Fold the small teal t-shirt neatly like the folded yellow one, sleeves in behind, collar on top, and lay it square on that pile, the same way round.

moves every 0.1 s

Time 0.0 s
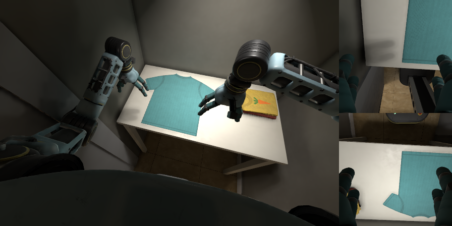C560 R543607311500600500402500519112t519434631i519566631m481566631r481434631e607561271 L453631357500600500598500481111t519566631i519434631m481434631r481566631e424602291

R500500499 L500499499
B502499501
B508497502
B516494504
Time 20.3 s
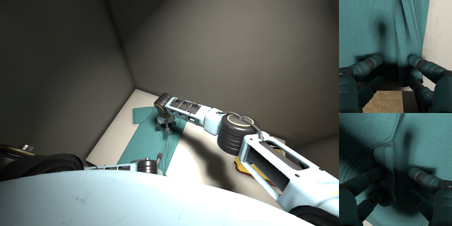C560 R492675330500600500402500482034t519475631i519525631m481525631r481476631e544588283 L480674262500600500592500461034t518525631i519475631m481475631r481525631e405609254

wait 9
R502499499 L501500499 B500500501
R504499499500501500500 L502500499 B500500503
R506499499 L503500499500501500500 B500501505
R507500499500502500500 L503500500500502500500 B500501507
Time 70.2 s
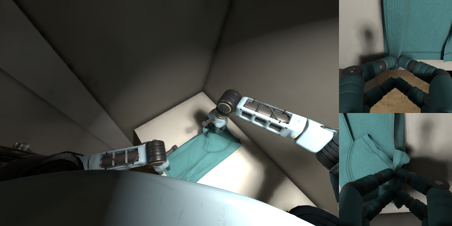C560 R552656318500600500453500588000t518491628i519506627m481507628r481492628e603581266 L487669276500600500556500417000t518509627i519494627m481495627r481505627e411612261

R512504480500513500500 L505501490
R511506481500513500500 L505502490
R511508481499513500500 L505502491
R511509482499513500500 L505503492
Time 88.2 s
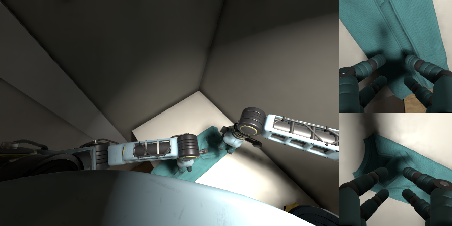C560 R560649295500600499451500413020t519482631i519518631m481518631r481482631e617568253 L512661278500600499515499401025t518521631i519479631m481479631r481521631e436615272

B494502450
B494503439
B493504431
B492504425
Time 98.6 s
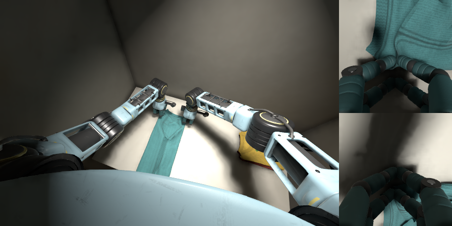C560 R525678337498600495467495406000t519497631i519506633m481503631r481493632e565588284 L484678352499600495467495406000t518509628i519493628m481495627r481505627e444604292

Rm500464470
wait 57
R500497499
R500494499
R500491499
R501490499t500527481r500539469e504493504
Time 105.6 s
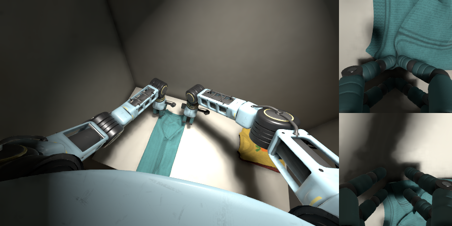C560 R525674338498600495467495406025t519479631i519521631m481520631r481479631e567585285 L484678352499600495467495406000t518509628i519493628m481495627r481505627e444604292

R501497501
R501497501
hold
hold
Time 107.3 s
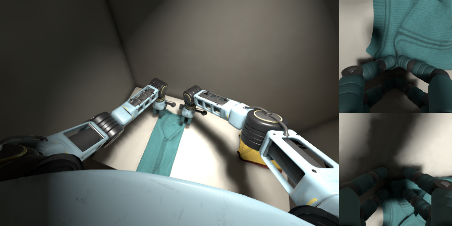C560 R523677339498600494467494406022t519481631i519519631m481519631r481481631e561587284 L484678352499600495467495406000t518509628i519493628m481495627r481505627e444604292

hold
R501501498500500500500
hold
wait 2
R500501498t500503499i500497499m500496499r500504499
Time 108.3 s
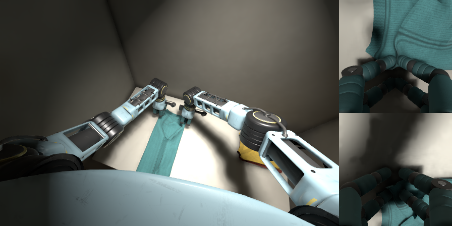C560 R523678338498600494467494406005t519488629i519510628m481511629r481489629e560587284 L484678352499600495467495406000t518509628i519493628m481495627r481505627e444604292

R500500495i500499502r500501502
R500500496t500500502i500502503m500500502r500499502
R500500495t500503501i500499502m500499502r500502502
R499500495t500504500i500497500m500498501r500504500
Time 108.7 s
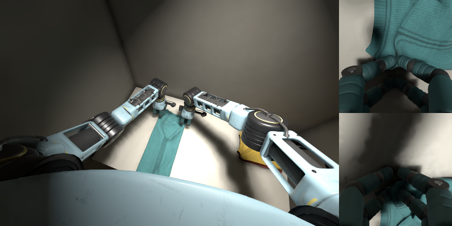C560 R522678337498600494467494406004t519490631i519510631m481509630r481488631e562587284 L484678352499600495467495406000t518509628i519493628m481495627r481505627e444604292

R500500495499500500500t500505500i500496500m500497501
R500501496t500505500i500495500m500496500r500506499
R500501496t500505500m500496500r500506500
R500501497500500500500t500505500i500495500m500495500r500503500
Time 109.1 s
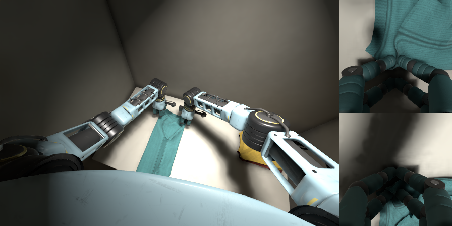C560 R522678337498600493467493406000t519494632i519508632m481507631r481490632e562587284 L484678352499600495467495406000t518509628i519493628m481495627r481505627e444604292

R500501497t500506500i500494500m500495500r500501500
Ri500493499m500494500r500501499
Rt500505498i500493497m500494498r500508497
Rt500516491i500477487m500480489r500524489
Rt500525484i500464475m500467477r500537477
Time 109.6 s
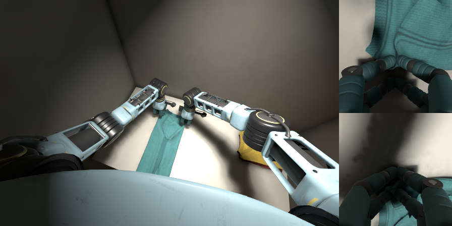C560 R522678337497600494467493406000t519496632i519507633m481505632r481489632e563587284 L484678352499600495467495406000t518509628i519493628m481495627r481505627e444604292

Rt500529479i500458466m500461468r500543468
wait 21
R500500497 L500497498
R500498496501500499500 L499495497
R500495495 L499493496501500500500m500528481
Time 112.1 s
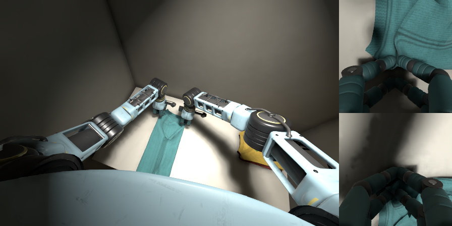C560 R522677336498600494467494406000t519498631i519507633m481505632r481490632e563587284 L484677352499600495467495406000t518509628i519493628m481495627r481505627e444604292

R500493494502500499500 L498492495
R499491494502500499500 L498491494502500499500
R499489494502500499500 L498490493m500528480
R499489494502500499500 L498489494502500499500t500479488
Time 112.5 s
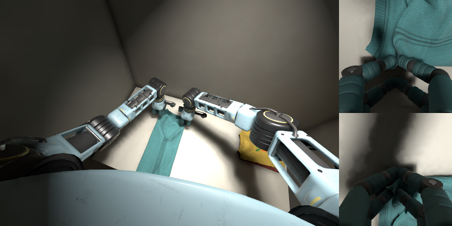C560 R522675334499600496466496406000t519498631i519507633m481505632r481490632e567586284 L483675350499600497467497406000t518509628i519493628m481495627r481505627e440606290

R499489494502500499500 L498489494
R499490494502500499500 L498490494502500500500r500472480
R499490494502500499500 L499490494
R499491495502500500500 L499492495
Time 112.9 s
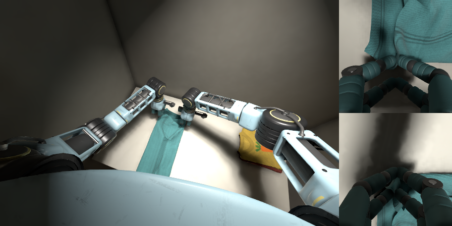C560 R521671333500600499466499406000t519498631i519507633m481505632r481490632e571585284 L483671349500600499467499406000t518509628i519493628m481495627r481505627e437607288

R499492496 L499493496501500499500
R499495497501500500500 L499495497
hold
hold
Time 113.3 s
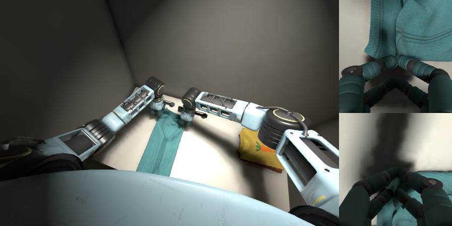C560 R521670332500600500466500406000t519498631i519507633m481505632r481490632e572584284 L482669348501600500467500406000t518509628i519493628m481495627r481505627e436608287

hold
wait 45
R499496496 L499496496
R498493492501500500500 L498493492501500500500
R497489489502500499500 L497490489502500500500
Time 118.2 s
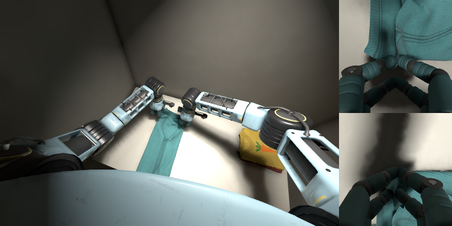C560 R520669331500600500466500406000t519498631i519507633m481505632r481490632e573584284 L482669347501600500467501406000t518509628i519493628m481495627r481505627e435608286

R496487486502500499500 L496488487502500500500
R495485485502500499500e510492501 L495485485503500499500
R495484484503500499500e511491501 L494484484
R494483483 L494483482503500499500
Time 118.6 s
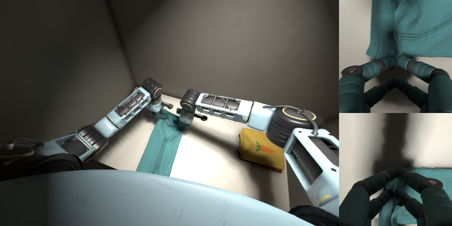C560 R519664326501600504466504406000t519498631i519507633m481505632r481490632e577582284 L480663342501600504467504406000t518509628i519493628m481495627r481505627e430610282

R494482481503500499500 L494482482503500499500
R494481481503500499500 L494481480503500499500
R494481480503500499500 L493481480503500499500
R494481480503500499500 L494481480
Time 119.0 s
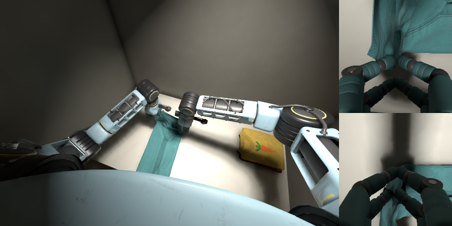C560 R517657321503600508466508406000t519498631i519507633m481505632r481490632e580579284 L478657336503600508467508406000t518509628i519493628m481495627r481505627e425611278

R494481481503500499500 L494481481502500499500
R494482481 L494482482502500499500
R494483483502500499500 L494483483503500499500i500531478
R494484484502500499500 L495485484
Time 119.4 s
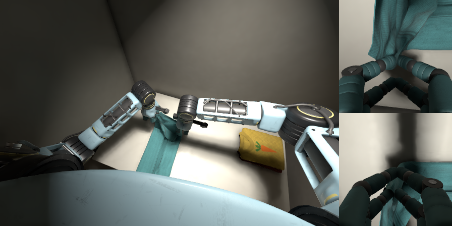C560 R515652315503599510466511406000t519498631i519507633m481505632r481490632e582578284 L477652331504599510467511406000t518509628i519493628m481495627r481505627e420612274

R495485485502500499500 L495486485502500500500
R496487487502500499500 L496487487502500499500
R497490489502500499500 L496489488
R498493492
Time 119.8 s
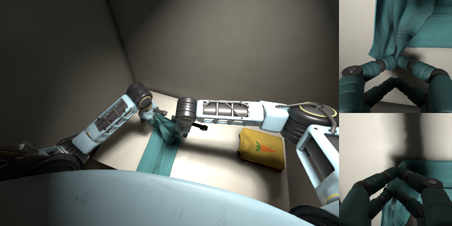C560 R513647311505599513467514407000t519498631i519507633m481505632r481490632e583576284 L475647327505599513467514407000t518509628i519493628m481495627r481505627e417612271

L499496495
hold
hold
hold
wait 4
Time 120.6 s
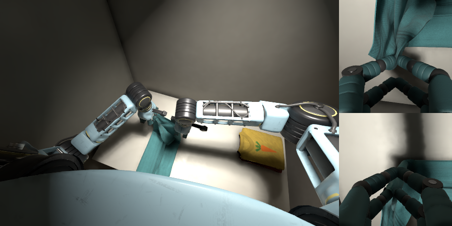C560 R513647310505599513467514407000t519498631i519507633m481505632r481490632e583576284 L475647326505599513467514407000t518509628i519493628m481495627r481505627e416611270

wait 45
R500500500 L500500500
R501500501 L501500501 B498500500
R501500502 L501500503 B497500500
R501499503 L501499503 B495500499
R501499505 L501499504 B494500499
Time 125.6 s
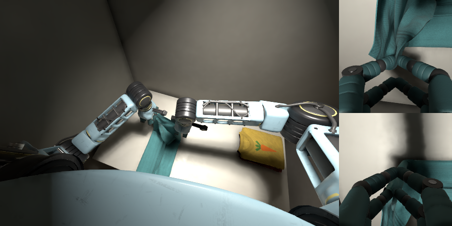C560 R513647311505599513467514407000t519498631i519507633m481505632r481490632e583576284 L475647327505599513467514407000t518509628i519493628m481495627r481505627e416611270

R501499507500499500500 L502499506 B493500499
R502499508 L502499508 B492501499
R502499510 L502499510501499500500 B491501499
R502500512 L502499511 B490500499
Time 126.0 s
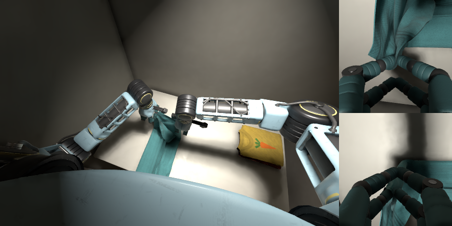C560 R514647314505599513467514406000t519498631i519507633m481505632r481490632e582576285 L475647330505599513467514407000t518509628i519493628m481495627r481505627e418611272

R502499512 L502499512 B489500499
R503499513 L503499513 B488501499
R504499514 L503499514 B487501499
R503500516 L502499515 B486500499
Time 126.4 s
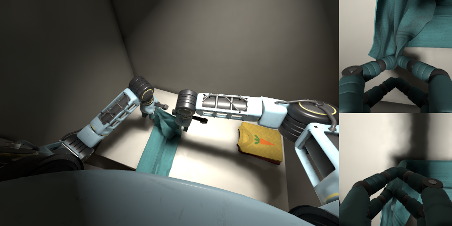C560 R514647319505599513467514406000t519498631i519507633m481505632r481490632e581575285 L476647334505599513468514406000t518509628i519493628m481495627r481505627e420611275

R503500517 L502500516 B485500498
R504499518 L503499517 B485501498
R504499518 L503499518 B484501498
R503499519500499500500 L503499519500499500500 B483501498
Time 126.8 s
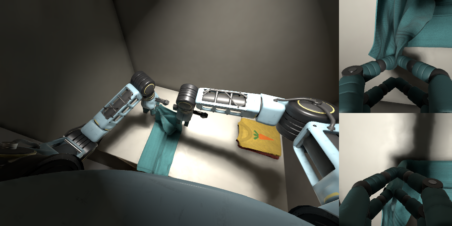C560 R515647324505599513467514406000t519498631i519507633m481505632r481490632e580575285 L477647340505599513468514406000t518509628i519493628m481495627r481505627e422610279

R503500519 L503500519 B483500498
R504499519501499500500 L503499518 B483501498
R504499520 L504499519 B483501499
R504499521 L504499520 B482501498
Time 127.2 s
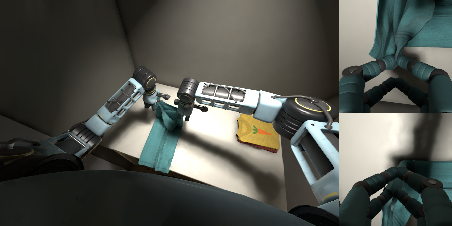C560 R517647332505599513468514406000t519498631i519507633m481505632r481490632e578574287 L478647347505599513468514406000t518509628i519493628m481495627r481505627e426608284

R503499521 L503499520 B482500498
R504499520 L503499520501499500500 B482500498
R504499520500499500500 L504499519 B482501499
R504500520 L503499520 B483501498
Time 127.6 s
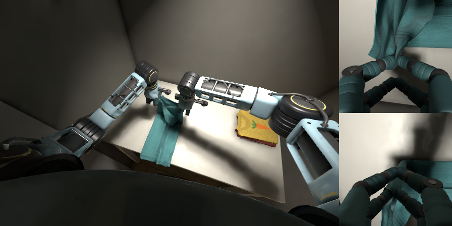C560 R518647339505599513469514406000t519498631i519507633m481505632r481490632e575574288 L479647354505599513469514406000t518509628i519493628m481495627r481505627e429606288

R503500520 L502499520 B483501498
R502499520 L502499520 B483501498
R503499520 L503499519 B483501498
R503498518 L503499517 B484500498
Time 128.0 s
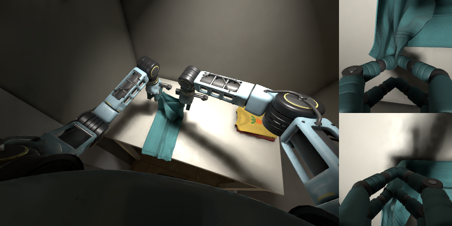C560 R519647346505599512469513406000t519498631i519507633m481505632r481490632e571574289 L480647361505599513469514406000t518509628i519493628m481495627r481505627e433603292

R503499517501499500500 L503499516 B485500499
R503499517 L504499516 B486501499
R503500516 L503499515500499500500 B487501499
R502499515 L502499515 B487500498
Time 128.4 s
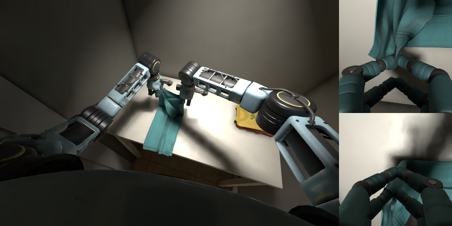C560 R519647353504599513470513406000t519498631i519507633m481505632r481490632e567574290 L481647367504599513469514406000t518509628i519493628m481495627r481505627e436601296

R502499514 L502499514 B488500499
R503499512 L502499512 B489501499
R503499511 L502498511 B490501499
R502500510 L501499510501500500500 B491500499
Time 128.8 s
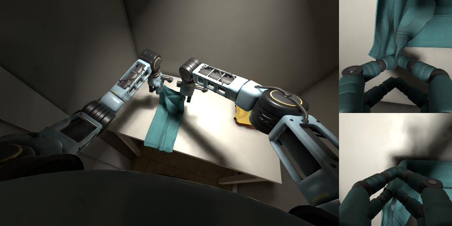C560 R520647357504599513470514406000t519498631i519507633m481505632r481490632e563573291 L481647372505599513470514406000t518509628i519493628m481495627r481505627e439598299

R502499509 L501499508 B492500499
R502499507 L501499506 B493500499
R502499505 L501499505 B495500499
R501499504 L501499504 B496500500
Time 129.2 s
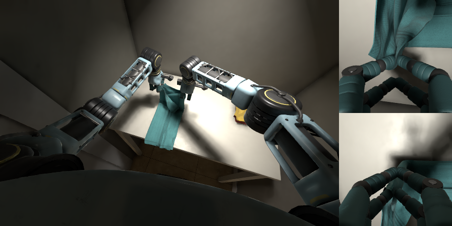C560 R521647360504599513470514406000t519498631i519507633m481505632r481490632e559573291 L482647375504599513470514406000t518509628i519493628m481495627r481505627e441596301

L501499503
B498500500
hold
R501499499
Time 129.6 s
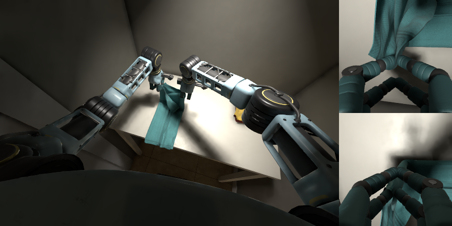C560 R521647361504599513470514406000t519498631i519507633m481505632r481490632e558573291 L482647375505599514470514406000t518509628i519493628m481495627r481505627e441595301

hold
hold
hold
hold
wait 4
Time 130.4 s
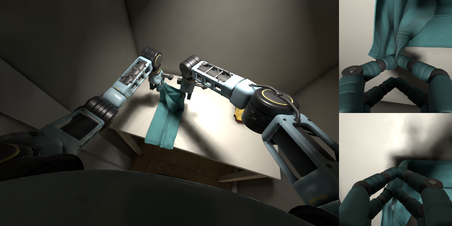C560 R521647361505599513470514406000t519498631i519507633m481505632r481490632e558573291 L482647375504599514470514406000t519509628i519493628m481495627r481505627e441595301

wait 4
Le507501499
hold
hold
hold
